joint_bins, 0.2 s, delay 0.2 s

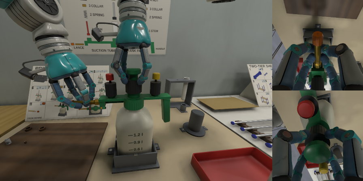R joints 100 68 -84 127 -74 80 -14, 354 -206 260, -1 0 -100, 1 -100 0, 39, tips 0 -26 122, 26 0 122, 0 26 122, -26 0 122. L joints 118 12 -114 72 -32 53 69, 427 -87 197, -14 -21 -97, 96 21 -19, 13, tips 0 13 122, 13 0 122, 0 -13 123, -14 0 123. Torso joints 431. Base. Head -38 20. Camera 151 -57 315, 75 -58 -34, -61 -79 0

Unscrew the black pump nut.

123 126 133 128 125 132 47 49 128 128 128 128 128 128 128 128 128 128 128 128 127 128 128 128 128 127 128 0 128 128 128 128 128 128 128 128 128 128 128 128 129 128 128 128 128 128
